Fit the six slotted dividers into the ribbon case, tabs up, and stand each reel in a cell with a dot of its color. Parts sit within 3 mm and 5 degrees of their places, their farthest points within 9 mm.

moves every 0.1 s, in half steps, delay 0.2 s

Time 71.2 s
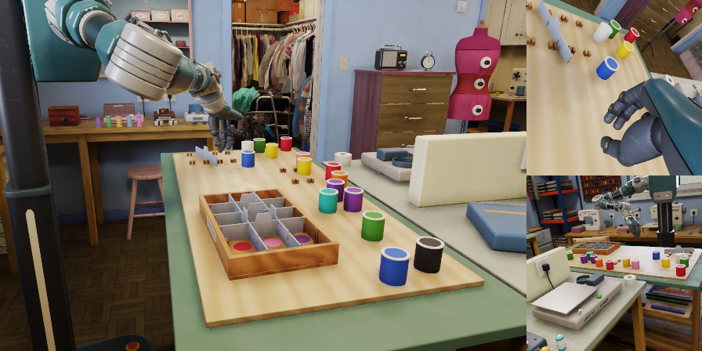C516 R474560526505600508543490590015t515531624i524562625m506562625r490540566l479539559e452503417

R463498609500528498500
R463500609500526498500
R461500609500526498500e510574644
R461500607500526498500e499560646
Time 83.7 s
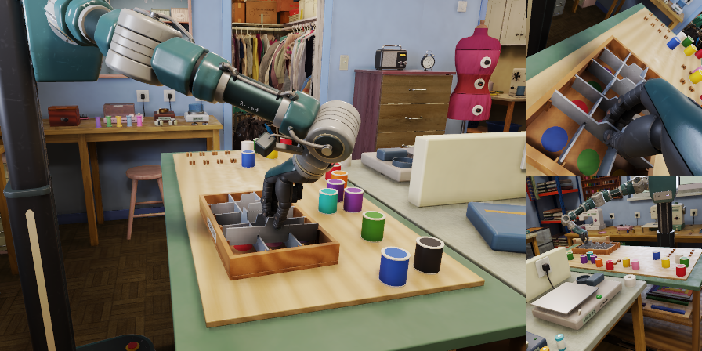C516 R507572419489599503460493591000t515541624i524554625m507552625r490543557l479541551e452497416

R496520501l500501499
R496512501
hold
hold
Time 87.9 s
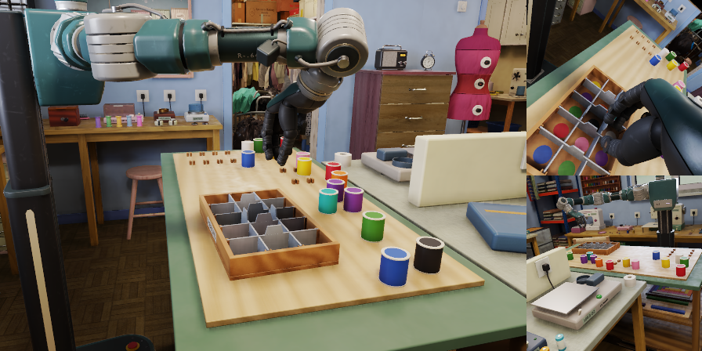C516 R507542419489599503460493591015t515532624i523562625m506562625r490540566l478539560e446497409

R498548502e506550503
R498546502e506550503
R496544501e506550503
R496538501e506550503
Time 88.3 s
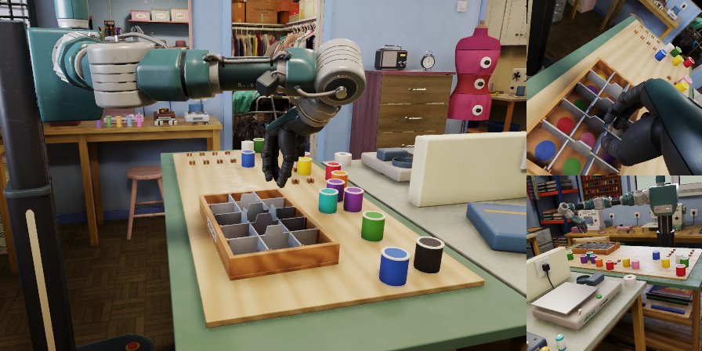C516 R507552419489599503460493591015t515532624i523562625m506562625r490540566l478539560e446507409

R496530501e506546503
R496518501e506528503
Re506510503
hold
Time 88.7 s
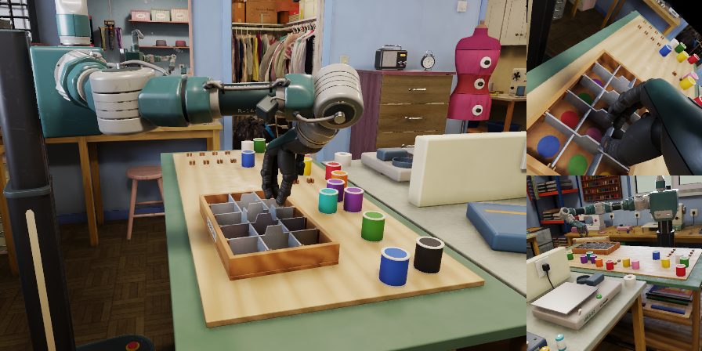C516 R507559419489599503460493591015t515532624i523562625m506562625r490540566l478539560e446516409

hold
hold
B500500501
B500500509
B500500525
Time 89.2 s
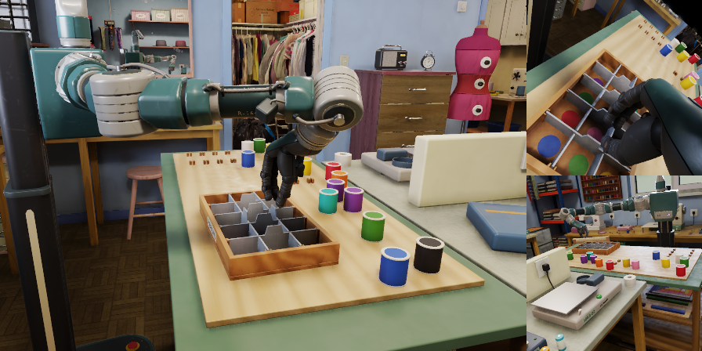C516 R507560419489599503460493591015t515532624i523562625m506562625r490540566l478539560e446517409

R497498504 B500500544
B500500558
B500500565
B500500563
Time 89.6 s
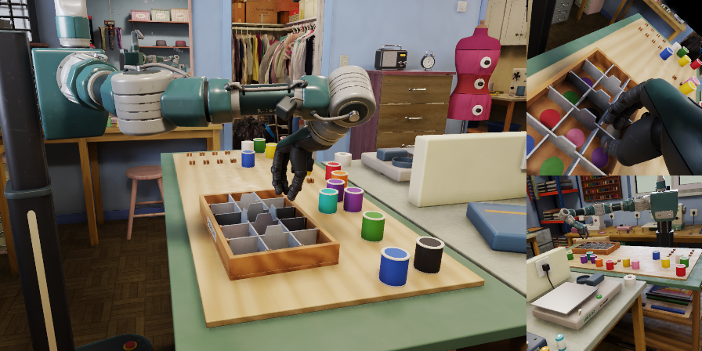C516 R514560431489599502452493587015t515532624i523562625m506562625r490540566l478539560e453517414

B500500555
B500500540
B500500522
hold
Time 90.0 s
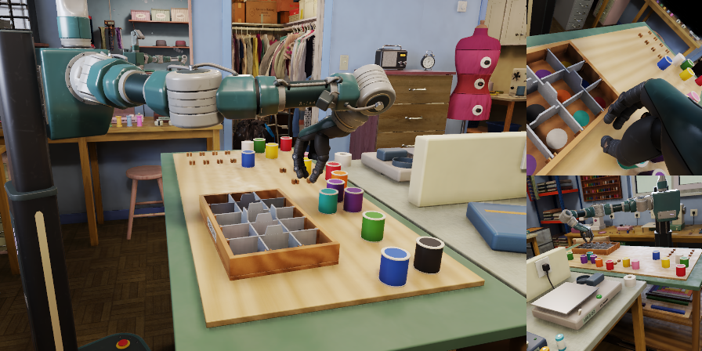C516 R526560458489599500437493578015t515532624i523562625m506562625r490540566l478539560e469517430

hold
hold
hold
hold
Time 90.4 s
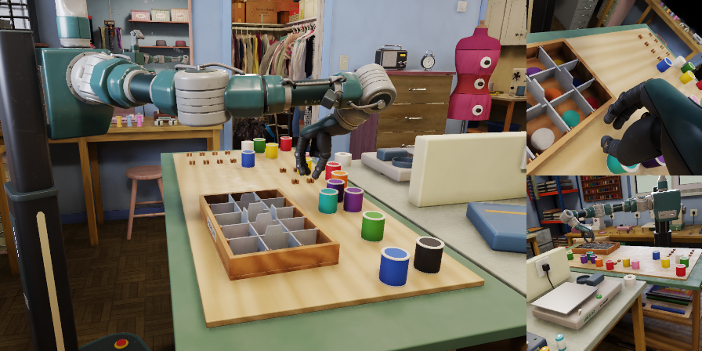C516 R527560461489599499436493576015t515532624i523562625m506562625r490540566l478539560e472517434

R496498501i500501500
Rt500494501i500508502m500496497
Rt500480503i498522503m499485484
Rt500466501i496534501m499483467
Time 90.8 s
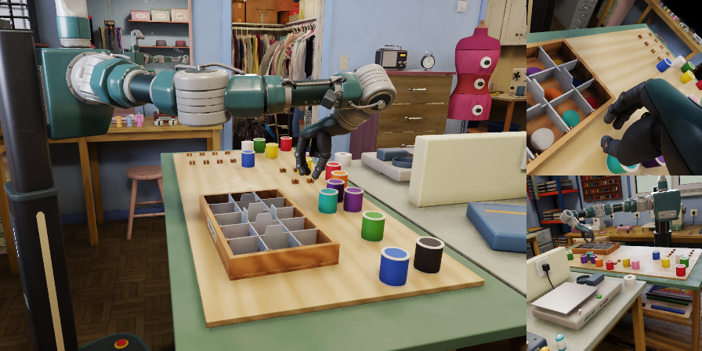C516 R527560461489599499436493576015t515532624i523562625m506562625r490540566l478539560e472517434

Rt500464498i493533497m499488463
Rt500475496i494521495m501496472
Ri496509497m501499486
Rm501499494
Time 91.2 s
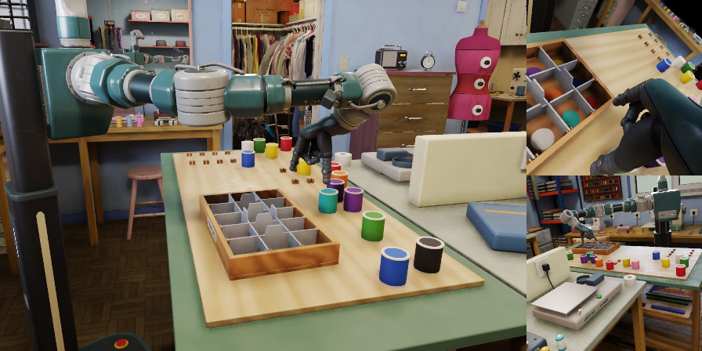C516 R527560461489599500436493576061t515495625i518599626m505543587r490540566l478539560e472517434

Rm500500495
Rt501499500m500501496
R499498504t501508501i500497501
R509500516501506496500t500514502i499491502
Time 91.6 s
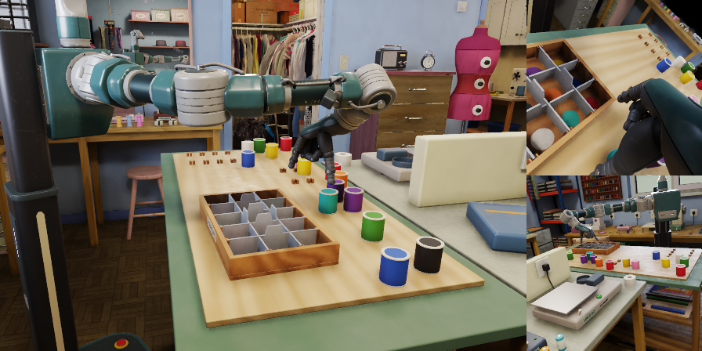C516 R527560461489599500436493576071t515488623i515605624m506543576r490540566l478539560e472517434

R521500530499510494500t500513501i500489501
R533504542499516492500t500509500i500488500
R540506550500518490500i500490500
R538512547500518488500i500495500
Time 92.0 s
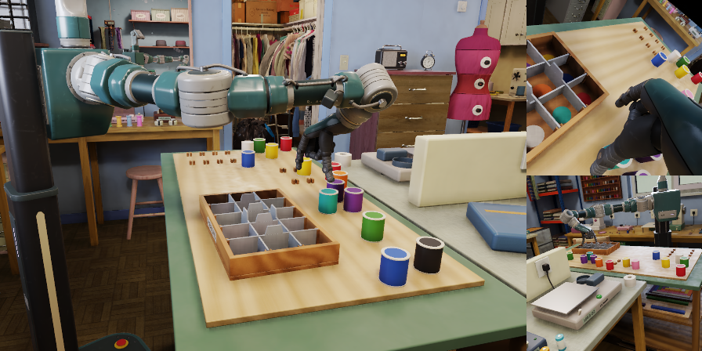C516 R531560465491600500439495579054t515500625i515594626m506543574r490540566l478539560e473518436

R530516540498514489500t500502498i500495500
R518516525499510492500t500504500
R509514516501508494500t500502500i500499500
Rt500509500i500492500m500500499r500500499l501501499
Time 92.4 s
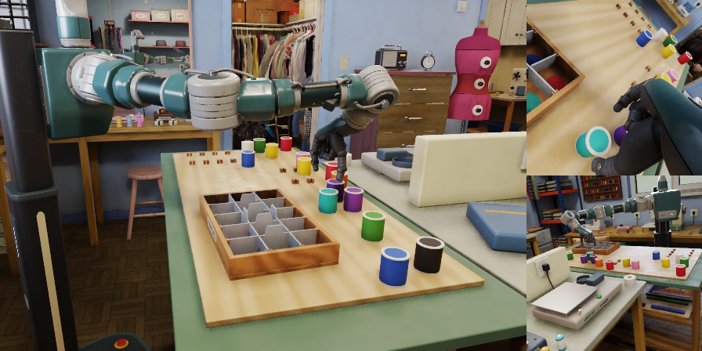C516 R539563474498600500449499586045t515505624i515586625m506543574r490540566l478539560e477520440

R498502502t500502500i500499500m501500500l501500500
R496498501t500506500i500494500m500500499
Rt500498500i500503500m500500501
R496502499i500503500
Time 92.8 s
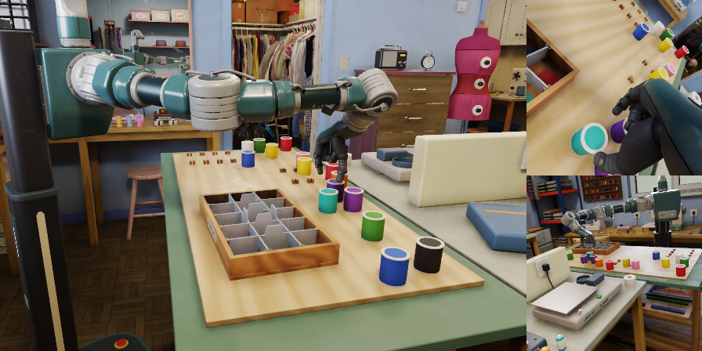C516 R541564475500600500451500587037t515511624i515582625m507544574r490540566l479539559e477520440

R498516498
R499528496t500499500
R499528496
R499522496498500500500
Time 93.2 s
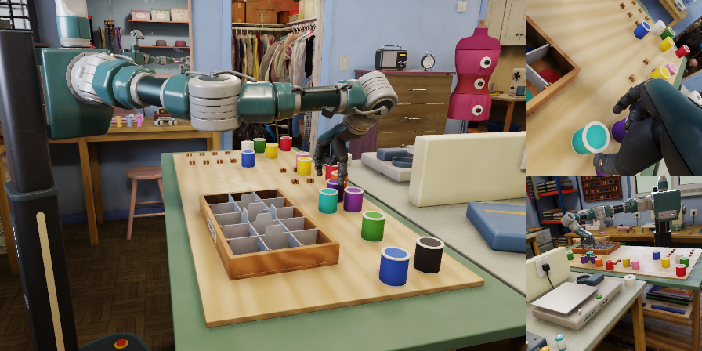C516 R541567475500600500451500587040t515509624i515584625m506543575r490540566l479539560e477520441

R496526499
R496528501
R496522501
R496510499
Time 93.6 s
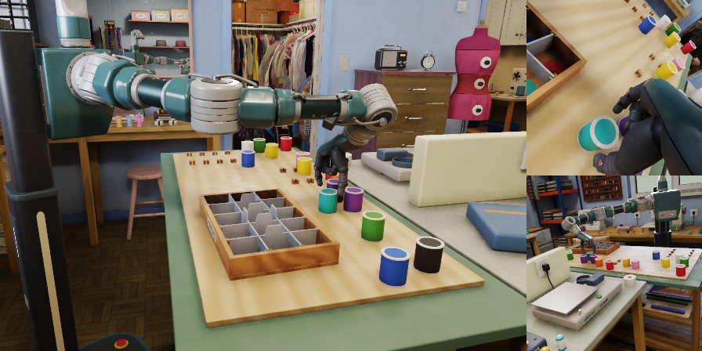C516 R541573474500600499451501587040t515509624i515584625m506544575r490540566l479539560e477522441

R496502499
hold
hold
Rt500501500
R496500501t500506500i500494500
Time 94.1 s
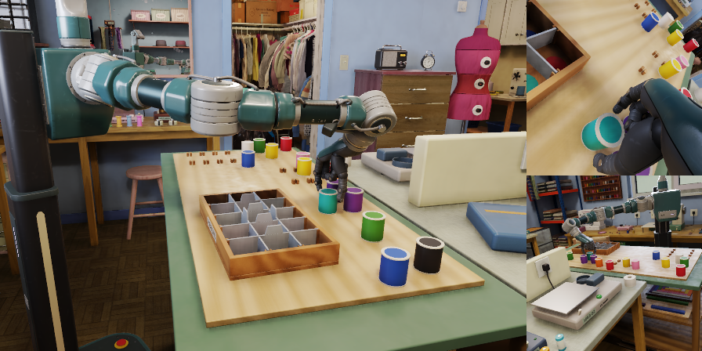C516 R541575474500600499451501587040t515509624i515584625m506544575r490540566l479539560e477523441

R496502501t500512500i500488500
Rt500511500i500489500
Rt500505499i500496499m500500499
Rt500510498i501490498m500500497r500501498l500501498
Rt501517496i502482496r500500497l501500497
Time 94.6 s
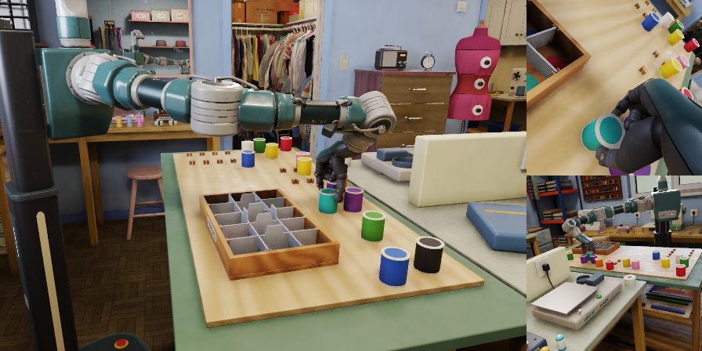C516 R541575474500600499451501587027t515518625i515575626m506543575r490540566l479539560e477523441

Rt501518496i502482496m500500497r500500497l501500497
R496494501t501519496i502480495m500500497r500500497l501500497
R496472501m500500497r500500497
R496446499500498500500m500500497r500500497l500500498
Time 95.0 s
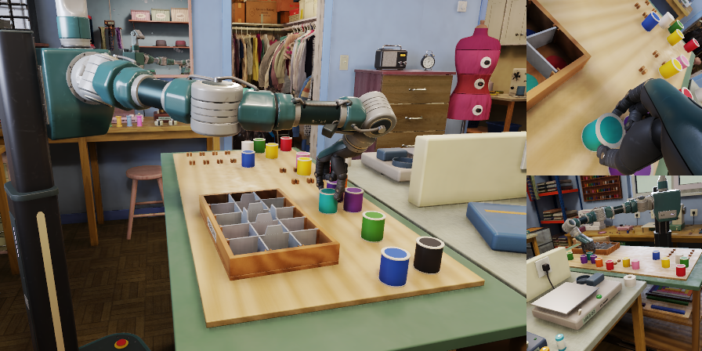C516 R541576474500600499451501587025t515520624i515574625m506544571r490540563l479539556e477523441

R487420496500492500500i503480496m500500497r500501497l500500498
R473410489500484500500
R447424477500480500500t501520496m500500497r500501498l500501498
R423450466502476500500
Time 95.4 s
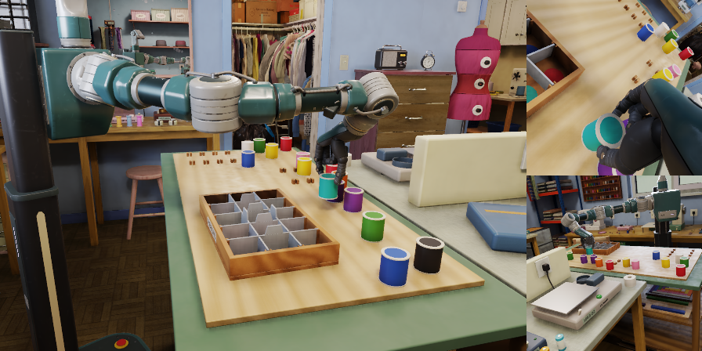C516 R540564474500600500448500585025t515519624i515574625m506544567r490540559l479539554e477521441

R408474456502474500500m500500497r500501498
R404490455500474500500
R411502460500476502500m500501498r500501499l500501499
R424508469502480502500e452478459
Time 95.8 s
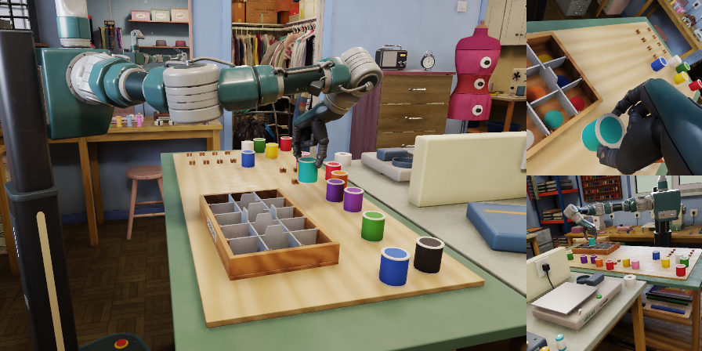C516 R524554466501600500434501575025t515519624i515574625m506544564r490541557l478540552e468515430

R445514476502486502500
R466514486500490502500t502519496r499501499
R483510493500494502500
hold
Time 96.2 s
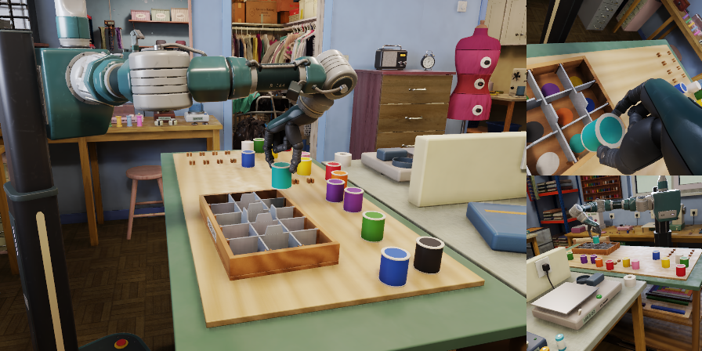C516 R511556460500600500424500566025t515519624i515574625m506545562r490542557l478541551e457510421

hold
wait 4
R500498502
hold
hold
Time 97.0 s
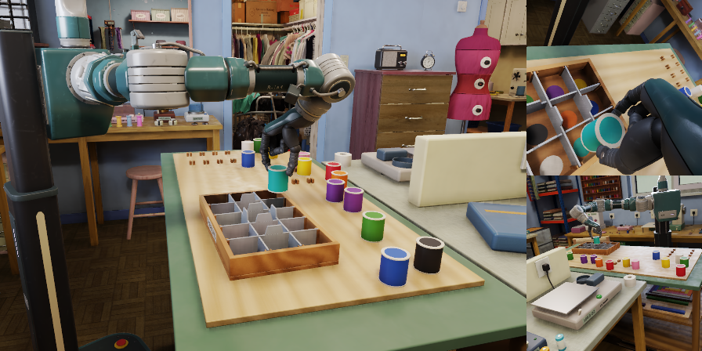C516 R510557460500600500423500564025t516519624i515574625m506545562r490543556l478541551e456509420

hold
R496526501
R495552505498500500500
R495564503
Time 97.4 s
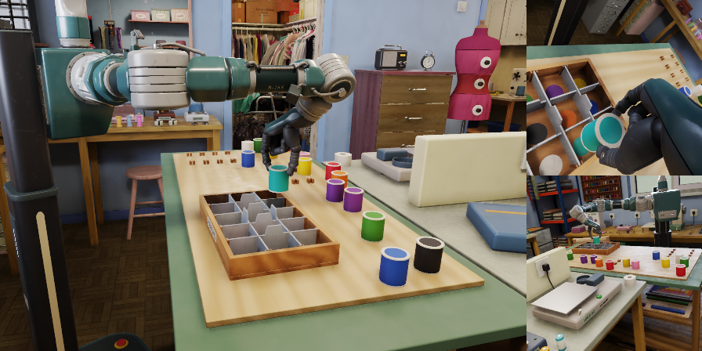C516 R510557460500600500423500564025t516519624i515574625m506545562r490543556l478541551e456509421

R498560502
R498546500
R498532502
R498518502
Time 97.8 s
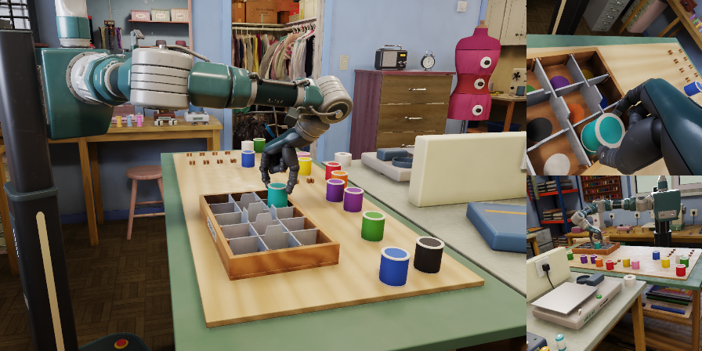C516 R510569460499600499423500564025t516519624i515574625m506545562r490543556l478541551e457510421

R496508501
R496502501500500498500
hold
R498500500
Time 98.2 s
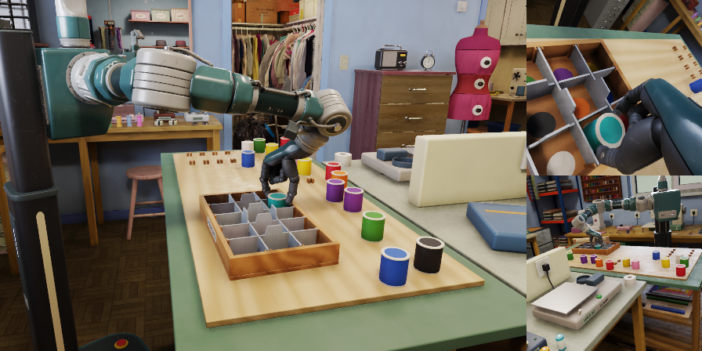C516 R510574460499600499423500564025t516519624i516574625m506545562r490543556l478541551e458510422

hold
Rt501515497i501485497
Rt500505499i500495499
R498498500t500499500i500501500
Rt500499500
R498498502t500498500i500501500
Rt500498500i500502500
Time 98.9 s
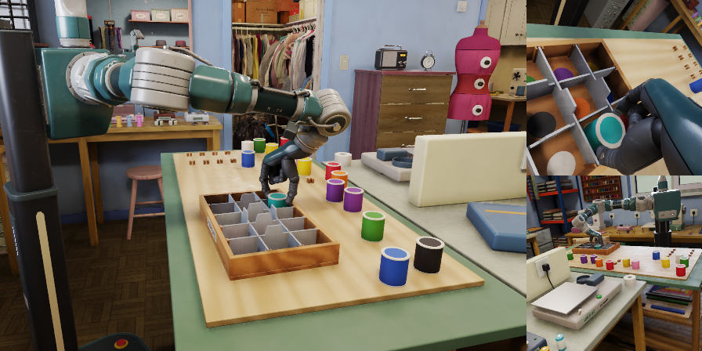C516 R510574460500600499423500564028t515518624i515576625m506545562r490543556l478541551e458510421

Rt500494500i500505500m500500502r500499501l500499501
Rt500493500i500508500m500499506r501497503l501498503
R496488501i500506500m500498507r500498506l501498505
R497464504m500499507
R495444519500498500500m500500506r500500503
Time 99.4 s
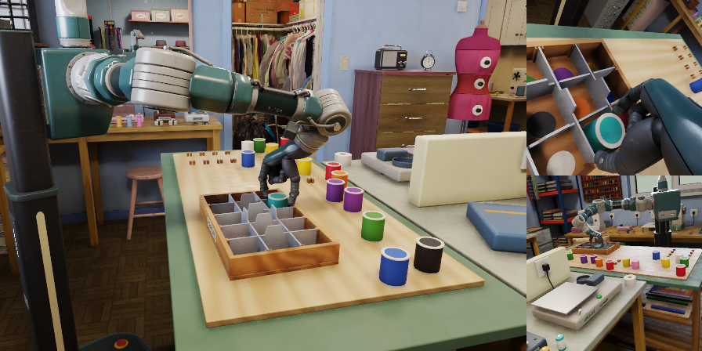C516 R510574460500600499423501564037t515511624i515583625m506544566r490540558l478540553e458510421

R486442554r500500502l500500502
R481452586500496500500r500500502
R480470604500494500500r500500502l500500502
R479486608r500500502
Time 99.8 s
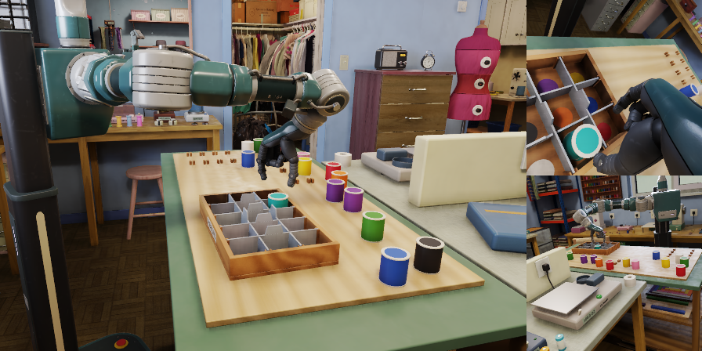C516 R509564467500600499422501563039t515509624i515584625m506543573r490540563l478539557e458510421

R479496610500496500500r500500502l501500502
R477496610500496500500
R477498610502496500500r500500501
R477498610502496500500
